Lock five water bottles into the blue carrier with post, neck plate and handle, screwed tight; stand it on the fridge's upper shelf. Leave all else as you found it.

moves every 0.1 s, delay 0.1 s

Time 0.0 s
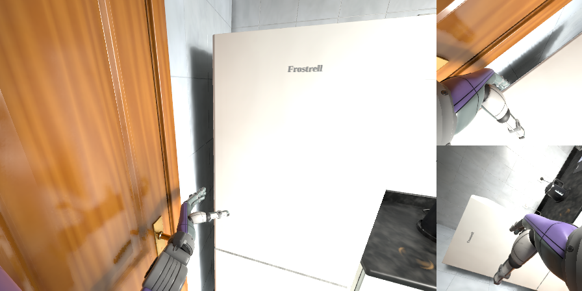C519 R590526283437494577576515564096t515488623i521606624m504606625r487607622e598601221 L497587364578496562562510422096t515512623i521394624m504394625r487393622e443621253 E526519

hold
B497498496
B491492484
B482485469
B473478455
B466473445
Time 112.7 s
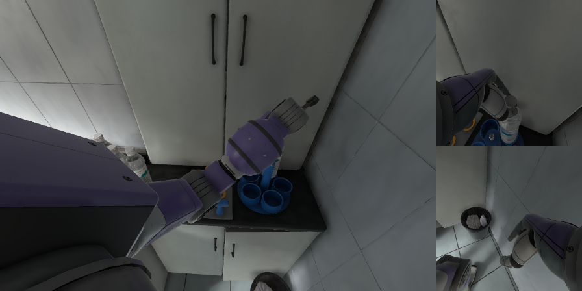C540 R564713214472596505579520558025t515519625i515575626m507544574r490540566e547601155 L556595380548582530554499416014t516474624i515435625m507455562r490456555e489591309 E540540

hold
L500496501
L500497502
L500497502
hold
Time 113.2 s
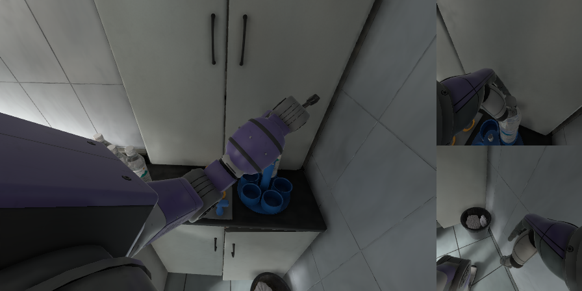C540 R564713214472596505579520558025t515519625i515575626m507544574r490540566e547601155 L556595381548582530554499416014t515474624i515435625m507455562r490456555e489591310 E540540

hold
L500498500
hold
L500499500
hold
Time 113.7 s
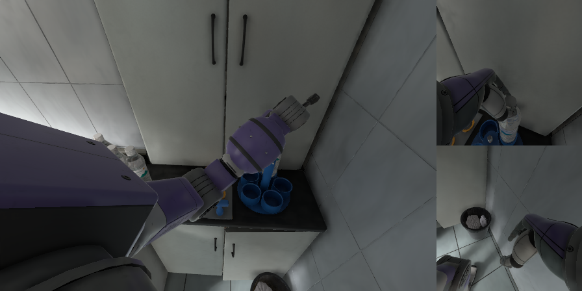C540 R564713214472596505579520558025t515519625i515575626m507544574r490540566e547601155 L556595381548582530554499416014t514474624i515435625m507455562r490456555e490590310 E540540

L499500499
L499500499
hold
L500499500500500501500
L500500500
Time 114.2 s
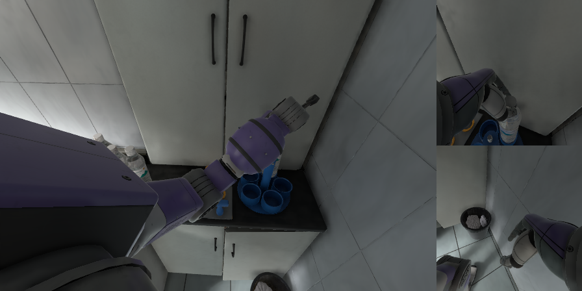C540 R564713214472596505579520558025t515519625i515575626m507544574r490540566e547601155 L556596381547583530554499416014t514474624i515435625m507455562r490456555e490590310 E540540

L500500499
L499501499
L499501499
L499501500
L500501500
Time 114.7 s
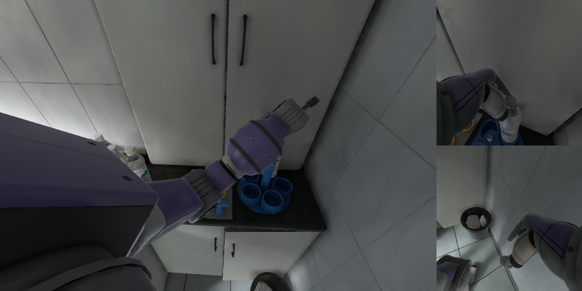C540 R564713214472596505579520558025t515519625i515575626m507544574r490540566e547601155 L556597381547583530554500416014t514474624i515435625m507455562r490456555e489591309 E540540

L500502499
hold
hold
hold
L500503500
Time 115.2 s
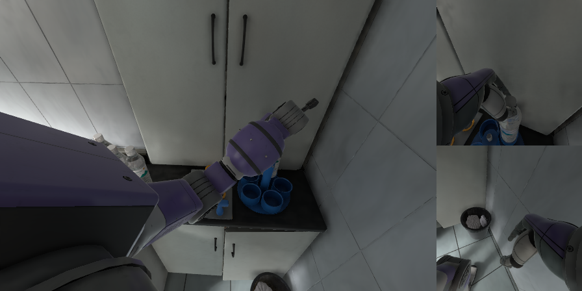C540 R564713214472596505579520558025t515519625i515575626m507544574r490540566e547601155 L556598381547583530554500416014t514474624i515435625m507455562r490456555e489591309 E540540

L500509499
L500512499
L500512499
L501509499
L500507499
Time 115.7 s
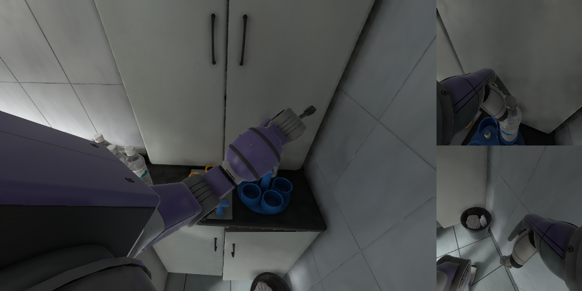C540 R564713214472596505579520558025t515519625i515575626m507544574r490540566e547601155 L556604381547583530554500416014t514474624i515435625m507455562r490456555e488593307 E540540

L500504500
L500502500
hold
L499500499
hold
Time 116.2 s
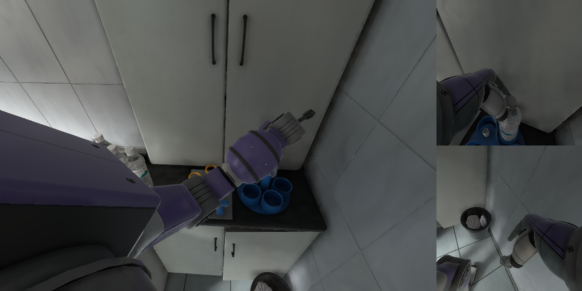C540 R564713214472596505579520558025t515519625i515575626m507544574r490540566e547601156 L557606381547583530554500416014t514474624i515435625m507455562r490456555e488594307 E540540

hold
L500501500t504474491i505527489
Lt501491498i501509498
Lt499500500i500499500
Lt500501500
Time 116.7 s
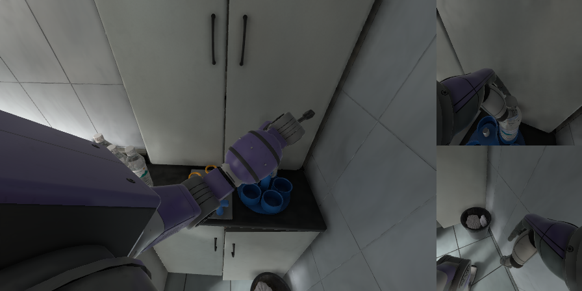C540 R564713214472596505579520558025t515519625i515575626m507544574r490540566e547601156 L557606381547583530554500416015t515475624i515435626m507455562r490456555e488594307 E540540

Lt500501500i500498500
Lt500501500i500498500
Lt500504500i500495500m500500502r500501502
Lt500509500i500490500m500501506r500502505
Lt500513500i500487500r500503506
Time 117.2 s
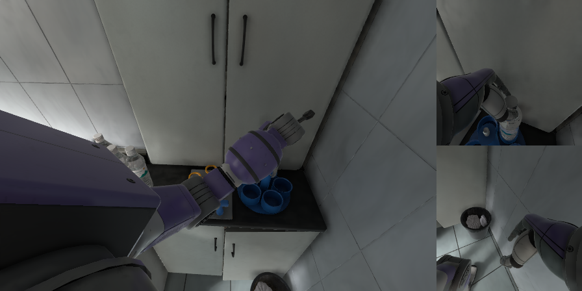C540 R564713214472596505579520558025t515519625i515575626m507544574r490540566e547601156 L557606381547583530554500416022t515479624i515429626m507456564r490457557e488594307 E540540

Lt500509500m499500506r500502507
Lt500504500m499500506r500501505
Lr500500504
Lm500500503r500500502
hold
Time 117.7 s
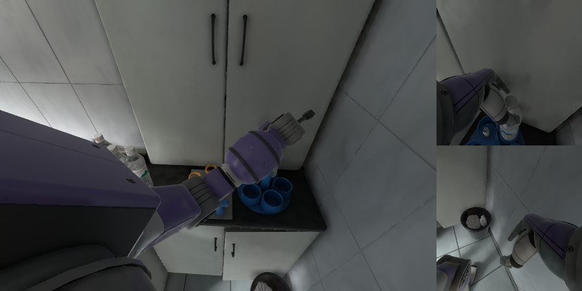C540 R564713214472596505579520558025t515519625i515575626m507544574r490540566e547601156 L557606381547583530554500416037t515489624i515418626m506456573r490460566e488594307 E540540

L500497500m500500501
L500486500
L497474500
L485470498500498500500e494495508
L470472497500496500500e484499507
L455484495500494500500e474508501
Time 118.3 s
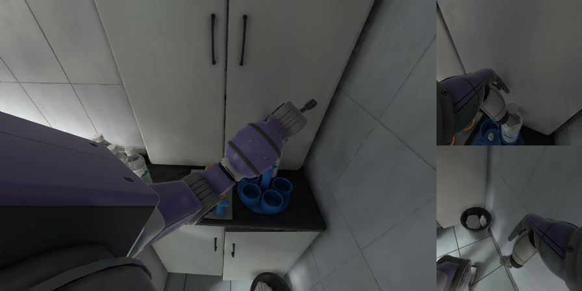C540 R564713214472596505579520558025t515519625i515575626m507544574r490540566e547601156 L554597381547583531556500417037t515489624i515418626m506456574r490460566e488592309 E540540

L444496493500492500500e465514496
L439503493500491500500e460515493
L438502493500491500500
L440502493500492501500
L439503493500492501500
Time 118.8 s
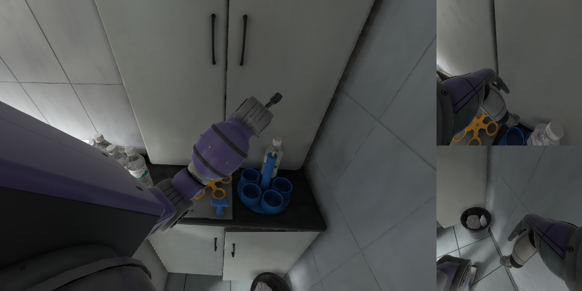C540 R564713214472596505579520558025t515519625i515575626m507544574r490540566e547601156 L525593378543582538566499425037t515489624i515418626m506456574r490460566e470598307 E540540

L439503493500491500500
L438503493499491500500e460504485
L440502493499491501500e461502484
L438502493500491501500e462501480
L439503493500491501500e465501477
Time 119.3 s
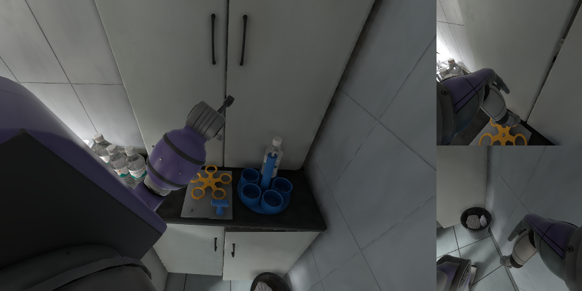C540 R564713214472596505579520558025t515519625i515575626m507544574r490540566e547601156 L491594374536582544577499437037t515489624i515418626m506456574r490460566e448601298 E540540

L440503493500491501500e469500476
L439502493500491500500e471500474
L440502493500491500500e475499474
L441502493500491501500e479499474
L441501493500491501500e482498475
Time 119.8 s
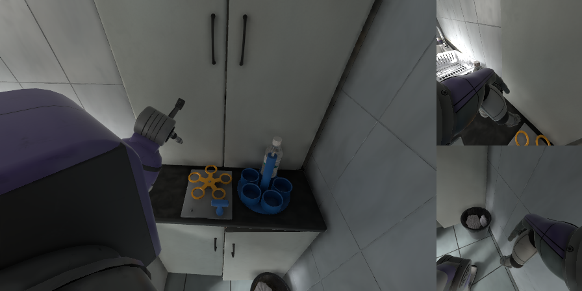C540 R564713214472596505579520558025t515519625i515575626m507544574r490540566e547601155 L458595369529582549587499450037t515489624i515418626m506456574r490460566e431602284 E540540

L442502493500492500500e484497476
L448502494500493500500
L459502496500494501500
L472501497500495501500
L487501498
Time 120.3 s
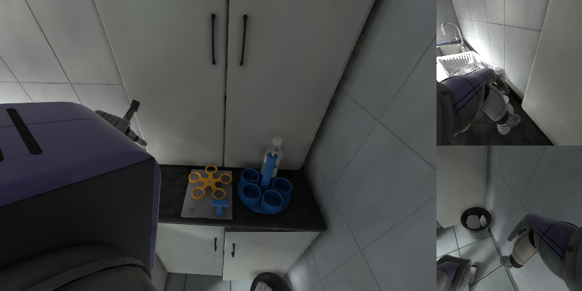C540 R564713214472596505579520558025t515519625i515575626m507544574r490540566e547601156 L429596366522582552593500462037t515489624i515418626m506456574r490460566e424601272 E540540

hold
L500500500
hold
hold
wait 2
L495505503t500495500i500504500
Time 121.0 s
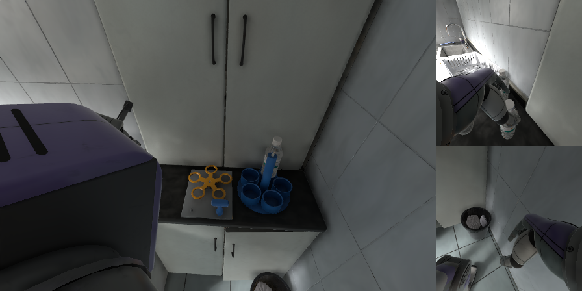C540 R564713214472596505579520558025t515519625i515575626m507544574r490540566e547601155 L425596366520582553593500464037t515489624i515418626m506456574r490460566e423601271 E540540

L490512505
L490518505i500505500
L492520504t500496500i500505500e501502490
L496519502t500496500i500506500e501502491
L499516500t500496500i500506500e503503492
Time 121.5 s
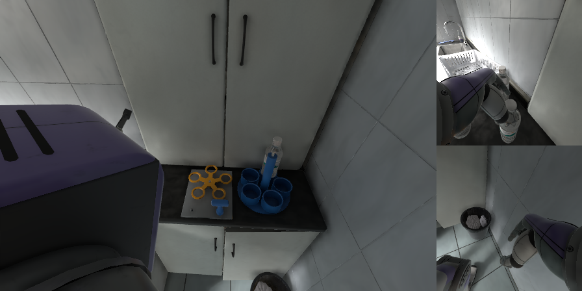C540 R565713214472596505579520558025t515519625i515575626m507544574r490540566e547601156 L421605368520582553593500464027t515483624i515425626m506456574r490460566e424602267 E540540

L500510500t500496500i500506500e502502495
Lt500496500i500506500
Lt500496500i500507500
Lt500496500i500507500
Lt500495500i500507500
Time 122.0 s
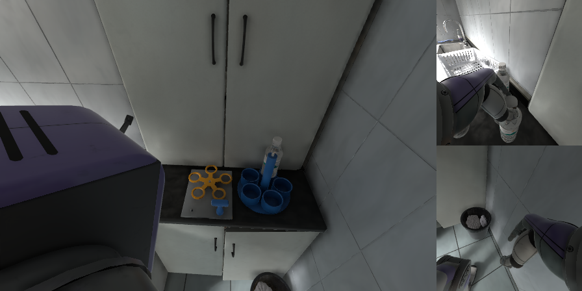C540 R564713214472596505579520558025t515519625i515575626m507544574r490540566e547601156 L421608368520583553593500464018t515478625i515433626m506456574r490460566e424602266 E540540

Lt500494499i501507498
Lt501481495i503520493m500500498r500500498
Lt503468488i506532485m500500497r500500497
Lt504464486i507534483m500500497
Lt504463485i507536482m500500497r500500497
Lm500500497r500500497
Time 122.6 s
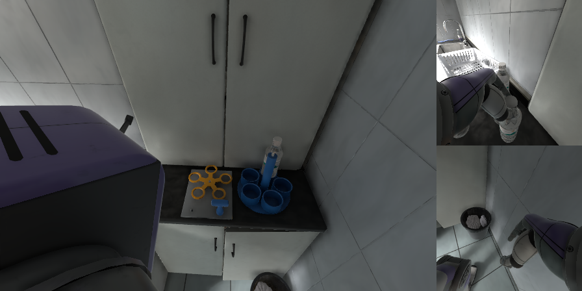C540 R564713214472596505579520558025t515519625i515575626m507544574r490540566e547601156 L421608368520583553593500464014t515475624i515436625m506456571r490460563e424602266 E540540

Lm500500497
L500499499m500500497r500500497
L500493499500499500500
L500485499m500500497r500499497
L500475500
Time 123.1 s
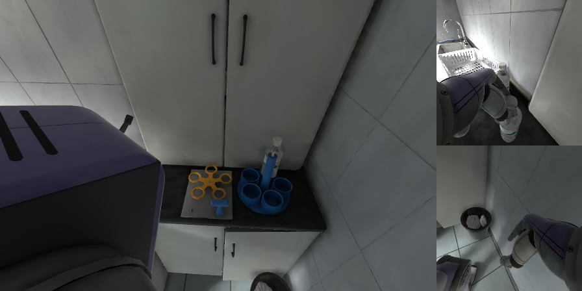C540 R564713214472596505579520558025t515519625i515575626m507544574r490540566e547601155 L421607367520583552594500465014t514475624i515436626m506456567r490460559e424602266 E540540

L501468499t506464485m500500497r500499498
L503468499500501500500
L506474500500502500500e493492515
L510482500500502500500m500499499r500498499e495494511
L514488500500503500500e498496509
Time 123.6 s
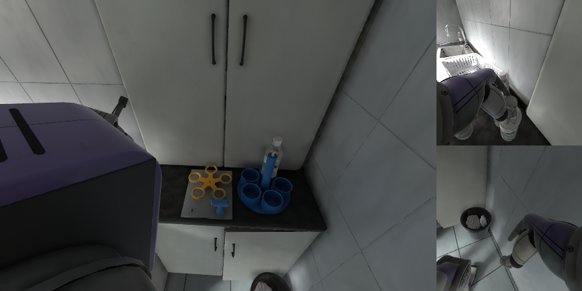C540 R565713214472596505579520558025t515519625i515575626m507544574r490540566e547601155 L423592368521582553593500463014t514475624i515436626m506456564r490458556e421598275 E540540

L521493501500505500500e501499507
L528497502500506500500e503501507
L535498502500508500500e504501509
L541499501500509500500e505501511
L545498501500510499500e507501513
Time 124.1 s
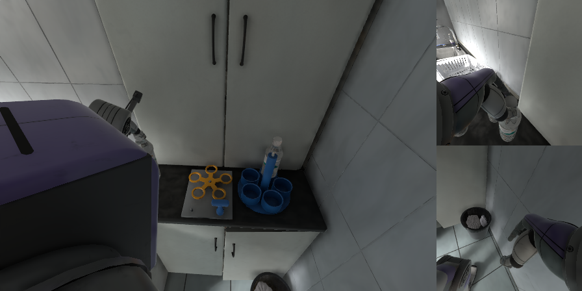C540 R564713214472596505579520558025t515519625i515575626m507544574r490540566e547601156 L436590368525583550589500455014t514475624i515436626m506455563r490456555e423598278 E540540

L549498501500511499500e509500516
L554498501500512500500e511499518
L556498500500512500500e513500519
L558497498500513499500e516500521
L556499495500513499500t507464485e518501519
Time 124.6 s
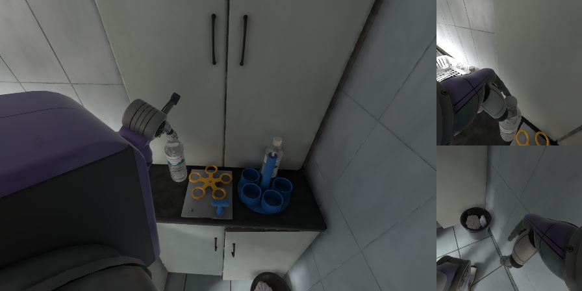C540 R565713215472596505579520558025t515519625i515575626m507544574r490540566e547601156 L468590369536582543577500436014t514475624i515436626m506455563r490456555e430599290 E540540

L556498492500513500500e520502518
L556498490500513500500e523501518
L556498487500513499500e524502515
L554499484500513499500e526503512
L553498480500513499500e528503510
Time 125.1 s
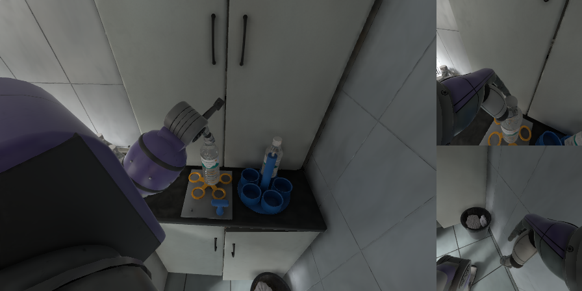C540 R564713214472596505579520558025t515519625i515575626m507544574r490540566e547601155 L496590365544583535561500421014t516475624i515436625m506455563r490456555e440599297 E540540

L553498478499513499500e529503509
L552498478500512499500e530503508
L551499479500512500500e531503506
L552499480500513500500e533501505
L550497484500512499500e532499504
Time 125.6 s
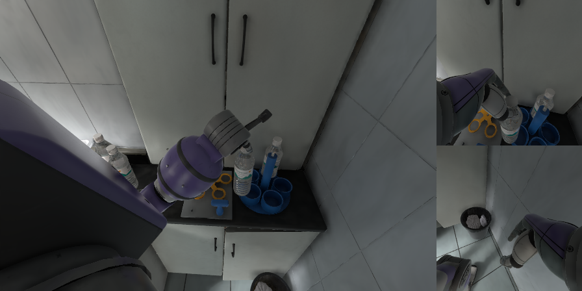C540 R564713214472596505579520558025t515519625i515575626m507544574r490540566e547601155 L525590353551583523541500409014t517475624i515436625m506455563r490456555e456601302 E540540

L547498490499511499500e531498505
L545498497500510499500e529495506
L541498503500509499500e525493507
L537498509500509499500
L531499515500508499500
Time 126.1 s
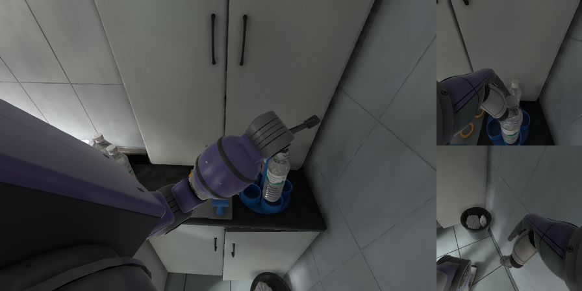C540 R565713214472596505579520558025t515519625i515575626m507544574r490540566e547601156 L553590350555583512520500402014t517475624i515436625m506455563r490456555e475598306 E540540

L526498519500507499500t503464485
L520498521500506499500
L515498521500505499500
L509500518500504499500
L505501514500503499500
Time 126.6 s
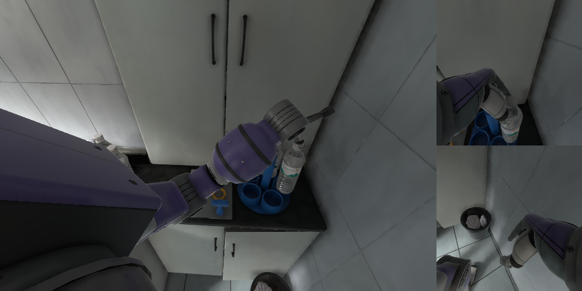C540 R564713214472596505579520558025t515519625i515575626m507544574r490540566e547601155 L565590358556583505509500400014t516475624i515436625m506455563r490456555e481593310 E540540

L502503511500502500500
L501503508500502500500
L500505505
L499506502
L499508500
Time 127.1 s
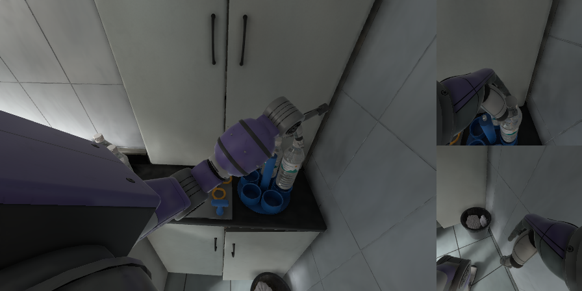C540 R564713214472596505579520558025t515519625i515575626m507544574r490540566e547601156 L567593364556583502505500400014t515475624i515436625m506455563r490456555e481592311 E540540

L499508499
L500505499
hold
hold
hold
